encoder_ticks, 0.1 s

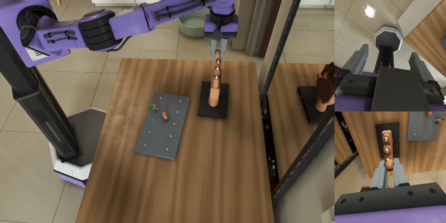R joints 130 51 46 59 78 114 79, 567 -493 1100, -1 0 -100, -88 47 1, 18. L joints 152 14 58 90 1 -104 88, 423 27 1209, 0 0 -100, 0 -100 0, 94. Torso joints 754. Base. Camera 179 -1066 1716, 19 56 -81, 91 -40 -6
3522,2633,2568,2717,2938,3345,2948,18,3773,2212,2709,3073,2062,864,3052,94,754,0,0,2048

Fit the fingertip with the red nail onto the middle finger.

3499,2608,2579,2679,2946,3342,3007,0,3774,2212,2709,3074,2063,863,3052,94,754,0,0,2048
